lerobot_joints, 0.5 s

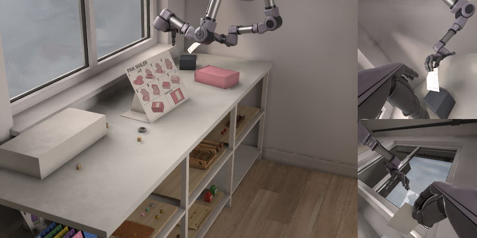R joints -23 3 100 117 -52 -116, 351 -39 968, 60 66 -45, 31 33 89, 0, tips 15 42 123, 21 54 124, 5 57 125, -11 53 121, -29 53 110. L joints -1 20 111 83 -86 -66, 394 160 1022, 4 -46 -89, -12 88 -46, 96, tips 15 13 123, 26 -103 125, 5 -106 125, -16 -106 122, -40 -102 103. Torso joints 706. Base. Camera -1431 2549 1793, 55 -73 -41, -79 -61 1
{"right_j1.pos": -23.0, "right_j2.pos": 2.6, "right_j3.pos": 99.5, "right_j4.pos": 116.8, "right_j5.pos": -52.4, "right_j6.pos": -115.8, "right_grip.pos": 0, "right_thumb_x.pos": 15.4, "right_thumb_y.pos": 42.5, "right_thumb_z.pos": 122.8, "right_index_x.pos": 21.1, "right_index_y.pos": 54.4, "right_index_z.pos": 124.4, "right_middle_x.pos": 5.0, "right_middle_y.pos": 56.6, "right_middle_z.pos": 124.7, "right_ring_x.pos": -11.3, "right_ring_y.pos": 53.3, "right_ring_z.pos": 121.0, "right_little_x.pos": -29.3, "right_little_y.pos": 52.9, "right_little_z.pos": 109.6, "left_j1.pos": -0.6, "left_j2.pos": 20.5, "left_j3.pos": 110.8, "left_j4.pos": 82.8, "left_j5.pos": -86.1, "left_j6.pos": -65.9, "left_grip.pos": 100, "left_thumb_x.pos": 15.0, "left_thumb_y.pos": 12.7, "left_thumb_z.pos": 122.6, "left_index_x.pos": 25.7, "left_index_y.pos": -103.5, "left_index_z.pos": 125.1, "left_middle_x.pos": 5.0, "left_middle_y.pos": -106.4, "left_middle_z.pos": 125.3, "left_ring_x.pos": -16.1, "left_ring_y.pos": -106.5, "left_ring_z.pos": 121.7, "left_little_x.pos": -39.8, "left_little_y.pos": -102.2, "left_little_z.pos": 102.9, "t1.pos": 706.2, "forward.pos": 0.0, "left.pos": 0.0, "turn_left.pos": 0.0}

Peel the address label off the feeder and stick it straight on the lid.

{"right_j1.pos": -11.2, "right_j2.pos": 2.2, "right_j3.pos": 91.7, "right_j4.pos": 107.1, "right_j5.pos": -67.8, "right_j6.pos": -104.5, "right_grip.pos": 0, "right_thumb_x.pos": 15.5, "right_thumb_y.pos": 44.8, "right_thumb_z.pos": 122.1, "right_index_x.pos": 21.1, "right_index_y.pos": 51.4, "right_index_z.pos": 123.4, "right_middle_x.pos": 5.0, "right_middle_y.pos": 54.8, "right_middle_z.pos": 123.8, "right_ring_x.pos": -11.5, "right_ring_y.pos": 53.1, "right_ring_z.pos": 120.9, "right_little_x.pos": -29.4, "right_little_y.pos": 52.7, "right_little_z.pos": 109.6, "left_j1.pos": -3.2, "left_j2.pos": 19.3, "left_j3.pos": 108.0, "left_j4.pos": 76.6, "left_j5.pos": -89.6, "left_j6.pos": -71.2, "left_grip.pos": 100, "left_thumb_x.pos": 15.1, "left_thumb_y.pos": 12.0, "left_thumb_z.pos": 123.3, "left_index_x.pos": 25.7, "left_index_y.pos": -105.6, "left_index_z.pos": 124.1, "left_middle_x.pos": 5.0, "left_middle_y.pos": -105.6, "left_middle_z.pos": 125.0, "left_ring_x.pos": -15.9, "left_ring_y.pos": -105.6, "left_ring_z.pos": 121.8, "left_little_x.pos": -39.7, "left_little_y.pos": -102.6, "left_little_z.pos": 103.5, "t1.pos": 706.2, "forward.pos": -0.2, "left.pos": -0.1, "turn_left.pos": 0.0}
